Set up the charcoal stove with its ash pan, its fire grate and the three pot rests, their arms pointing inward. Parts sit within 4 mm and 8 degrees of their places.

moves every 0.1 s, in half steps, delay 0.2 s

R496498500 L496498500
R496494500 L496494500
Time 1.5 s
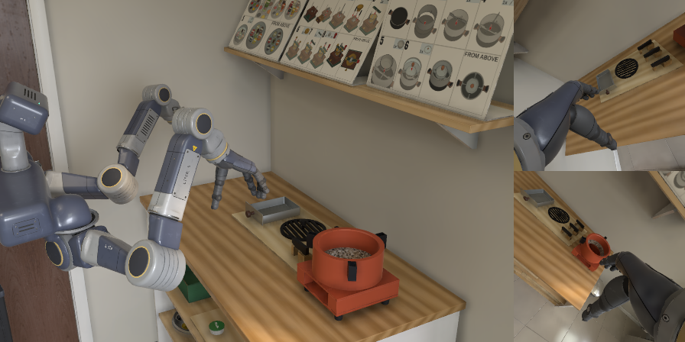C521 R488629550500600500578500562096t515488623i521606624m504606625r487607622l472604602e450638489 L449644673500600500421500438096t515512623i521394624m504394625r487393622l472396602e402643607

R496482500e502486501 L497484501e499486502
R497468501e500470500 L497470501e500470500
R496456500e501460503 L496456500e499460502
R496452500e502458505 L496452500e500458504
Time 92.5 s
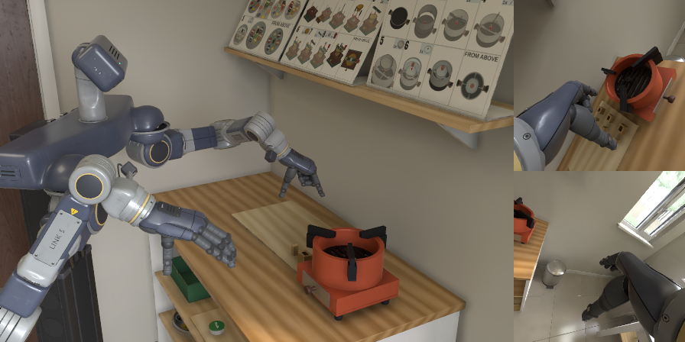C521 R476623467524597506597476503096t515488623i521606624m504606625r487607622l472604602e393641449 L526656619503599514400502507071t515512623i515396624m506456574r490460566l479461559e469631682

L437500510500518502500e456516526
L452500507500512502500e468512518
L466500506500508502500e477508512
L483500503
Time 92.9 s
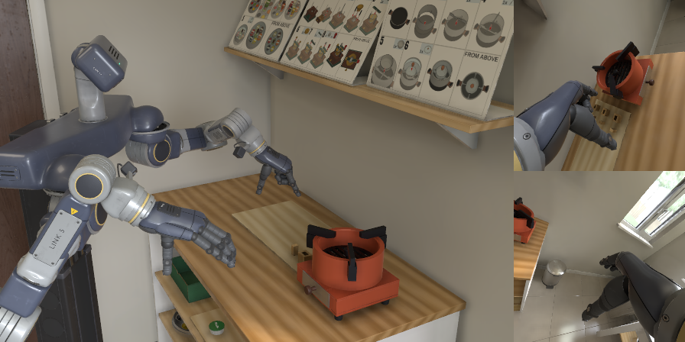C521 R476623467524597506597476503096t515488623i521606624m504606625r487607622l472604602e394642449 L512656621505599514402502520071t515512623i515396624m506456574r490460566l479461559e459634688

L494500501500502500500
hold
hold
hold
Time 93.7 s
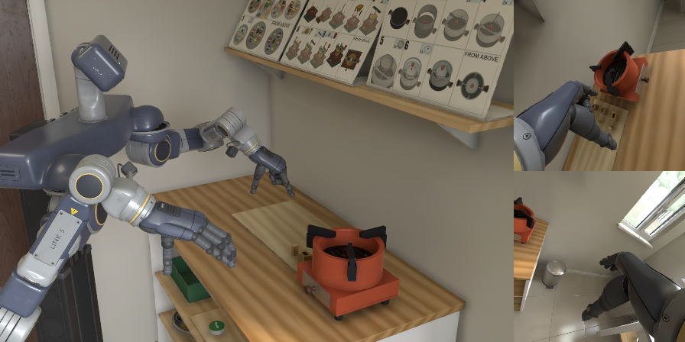C521 R476623467524597506597476503096t515488623i521606624m504606625r487607622l472604602e394642449 L510656621504599514403501522071t515512623i515396624m506456574r490460566l479461559e457635689

hold
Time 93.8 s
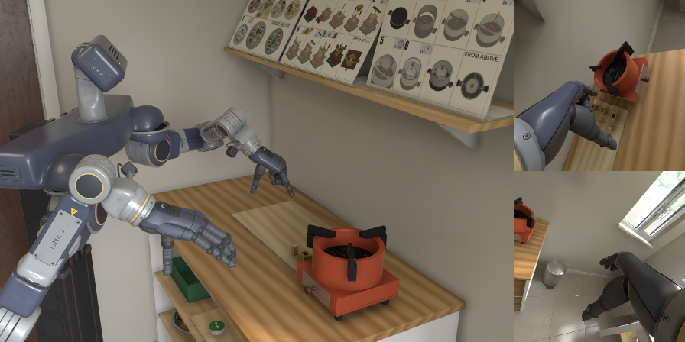C521 R476623467524597506597476503096t515488623i521606624m504606625r487607622l472604602e394642449 L510656621504599514403501522071t515512623i515396624m506456574r490460566l479461559e457635689

hold
hold
hold
hold
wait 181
done
